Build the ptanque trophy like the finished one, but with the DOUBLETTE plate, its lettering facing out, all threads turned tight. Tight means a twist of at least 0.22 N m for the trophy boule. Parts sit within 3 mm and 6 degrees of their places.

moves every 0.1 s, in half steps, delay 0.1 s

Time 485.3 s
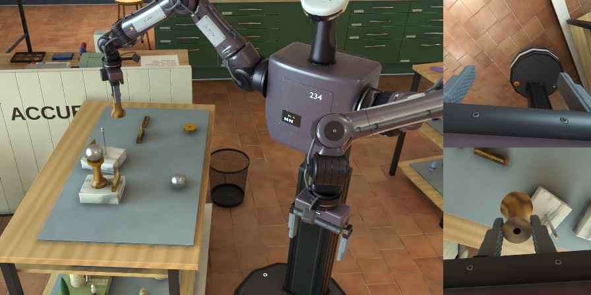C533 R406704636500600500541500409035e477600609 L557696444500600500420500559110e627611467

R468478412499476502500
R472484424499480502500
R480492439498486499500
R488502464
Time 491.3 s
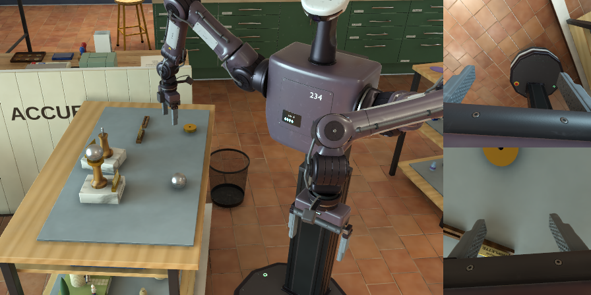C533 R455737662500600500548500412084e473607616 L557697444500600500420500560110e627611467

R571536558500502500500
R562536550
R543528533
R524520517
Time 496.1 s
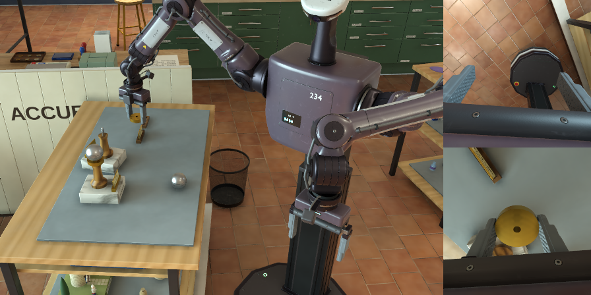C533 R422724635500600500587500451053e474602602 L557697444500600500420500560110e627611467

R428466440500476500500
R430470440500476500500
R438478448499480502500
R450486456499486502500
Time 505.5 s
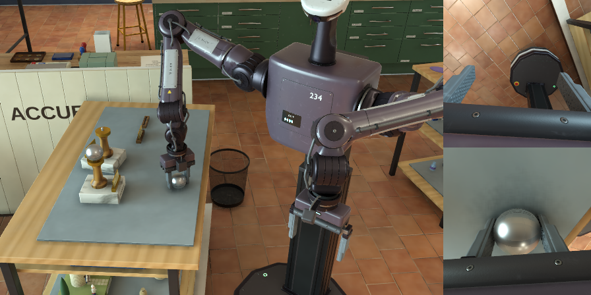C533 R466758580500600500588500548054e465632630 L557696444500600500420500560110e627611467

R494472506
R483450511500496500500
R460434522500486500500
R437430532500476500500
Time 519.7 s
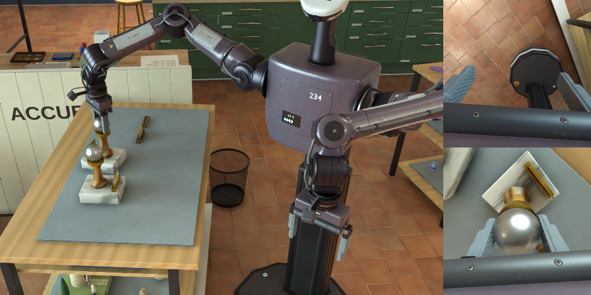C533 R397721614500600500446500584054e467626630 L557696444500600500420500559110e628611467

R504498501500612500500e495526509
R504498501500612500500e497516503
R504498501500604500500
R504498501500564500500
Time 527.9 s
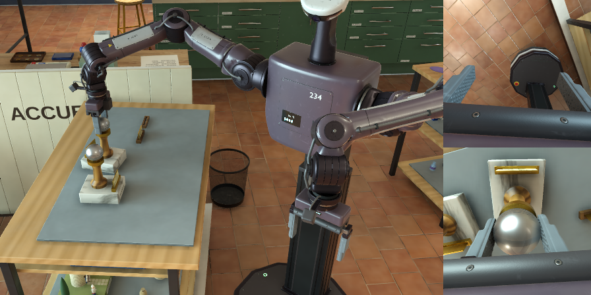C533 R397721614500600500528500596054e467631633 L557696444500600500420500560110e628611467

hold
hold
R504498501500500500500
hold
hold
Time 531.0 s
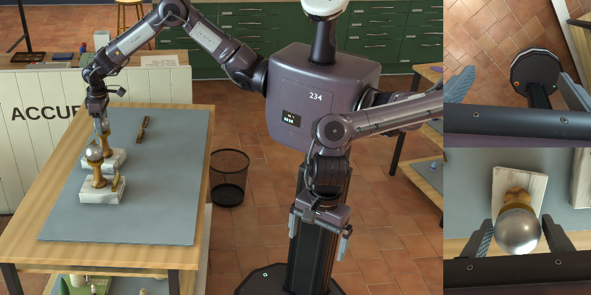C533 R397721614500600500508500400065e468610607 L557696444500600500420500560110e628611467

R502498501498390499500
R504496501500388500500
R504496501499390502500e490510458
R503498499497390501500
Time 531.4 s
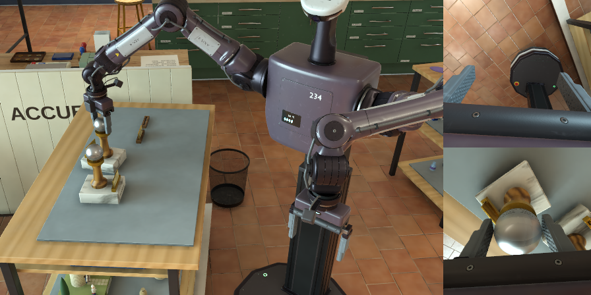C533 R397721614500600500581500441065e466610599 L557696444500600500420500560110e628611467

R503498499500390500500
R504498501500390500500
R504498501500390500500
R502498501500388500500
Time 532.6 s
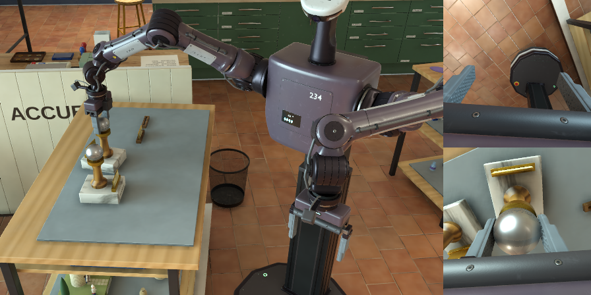C533 R397721614500600500530500595054e462617586 L557697444500600500420500559110e628611467

R504498501500510500490
R504498501500548500490
R504498501500592500500
R504498501500610500500
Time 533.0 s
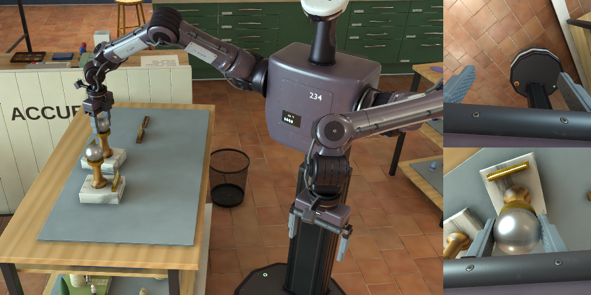C533 R397721614500600500554500584054e463616587 L557696444500600500420500560110e628611467

R504498501500612500500
R504498501500614500500
R504498501500614500500
R504500501500612500500
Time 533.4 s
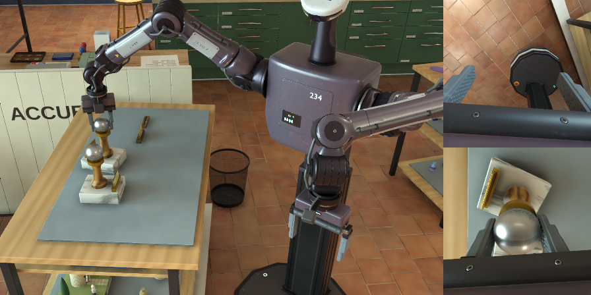C533 R397721614500600500599500513054e465612594 L557696444500600500420500560110e628611467

R504500501500612500500
R504500501498612499500
R502500501497614501500
R502500501500614500500
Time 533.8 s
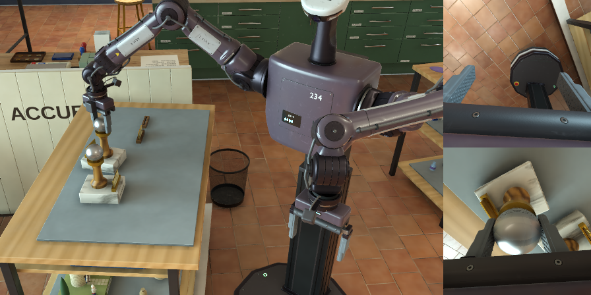C533 R397721614500600500574500433054e467610602 L557697444500600500420500560110e628611467

R502500501500612500500
R502500501500612500500
R502500501500614500500
R502500501499614502500e498514529
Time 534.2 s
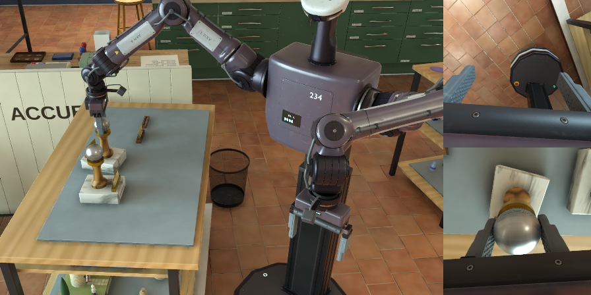C533 R397721614500600500496500400054e468611610 L557696444500600500420500560110e628611467

R503500503499612502500
R503500503500612500500
R502500501500614500500
R502502501500614500500
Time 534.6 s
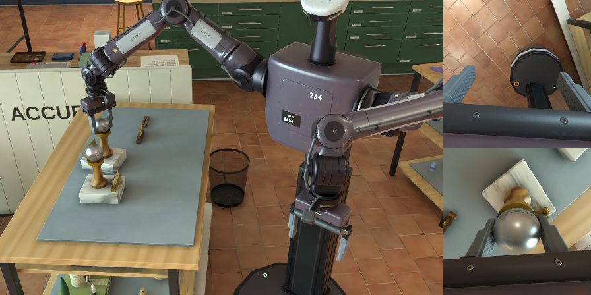C533 R397722614500600500421500439054e468614618 L557697444500600500420500559110e628611467

R504502501500612500500
R503502503500612500500
R504502501500612500500e494530521
R504502501500612500500
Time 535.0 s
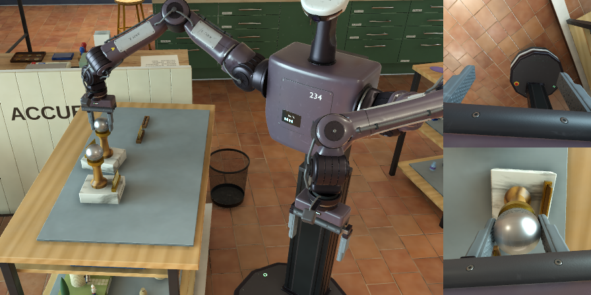C533 R397722614500600500402500521054e468620625 L557696444500600500420500560110e628611467

R504502501499614502500
R504502501499614502500
R503502503500614500500
R504502501500612500500e493534512
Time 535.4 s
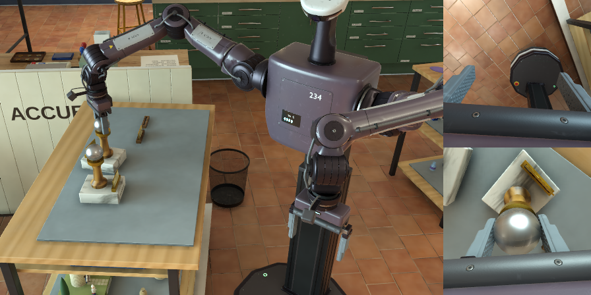C533 R397722614500600500454500589054e467627631 L557696445500600500420500560110e628611467

R504502501500604500500e497516503
R504502501500566500500
hold
hold
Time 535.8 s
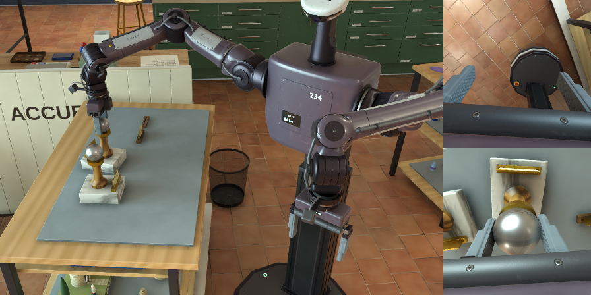C533 R397722614500600500512500599054e467631633 L557696444500600500420500560110e628611467

hold
R504502501499502502514
hold
R504502501500502500500
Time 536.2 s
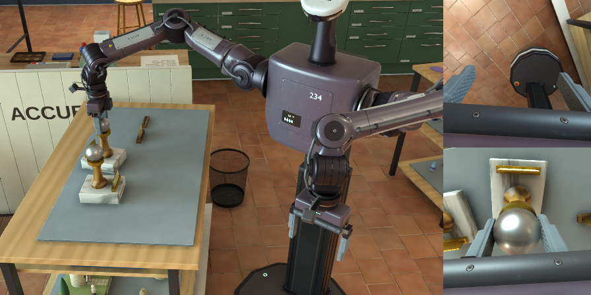C533 R397722614500600500512500599054e467631633 L557696444500600500420500560110e628611467

hold
hold
hold
R503484503499500502522
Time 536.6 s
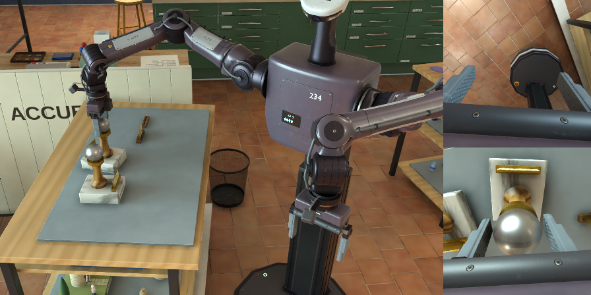C533 R397722614500600500513500599068e467631633 L557696444500600500420500560110e628611467

R504462501e504470489
R504438501e508448477
R506418502e511444474
R506412500e514444469
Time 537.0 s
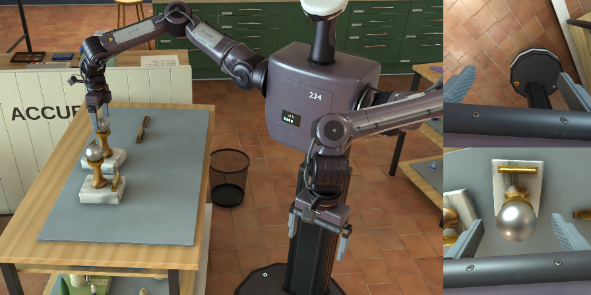C533 R397713614500600500513500599090e468625631 L557696444500600500420500560110e628611467

R504416499e512450466
R504430501
R504450501
R502472501e501482479
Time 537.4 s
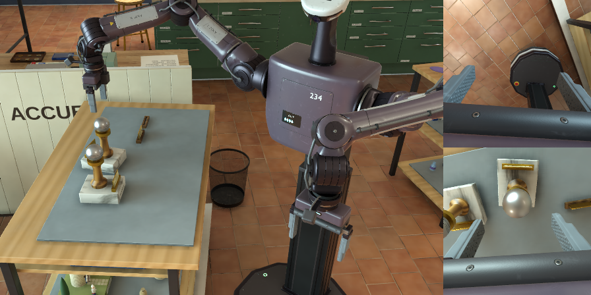C533 R397696614500600500513500599090e472614626 L557696444500600500420500559110e628611467

R502488501
R504496501
hold
hold
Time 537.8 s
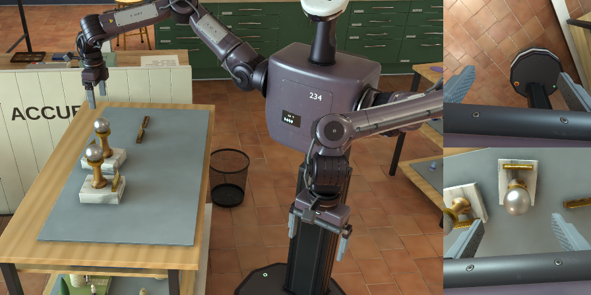C533 R397693614500600500513500599090e473612624 L557696444500600500420500560110e627611467

hold
hold
hold
hold
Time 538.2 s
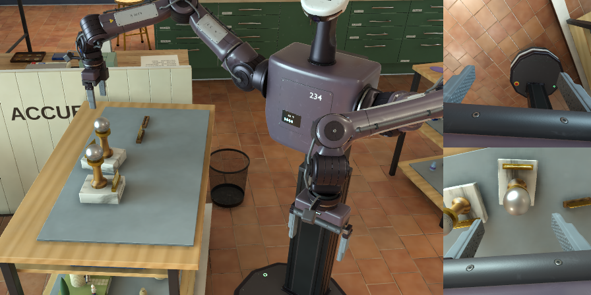C533 R397694614500600500513500599090e473612624 L557696444500600500420500560110e628611467

hold
hold
hold
hold
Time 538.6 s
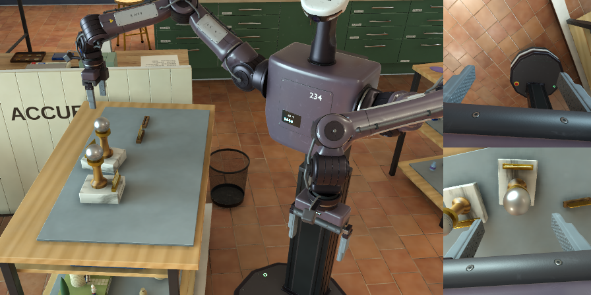C533 R397694614500600500513500599090e473612624 L557696444500600500420500560110e628611467

done
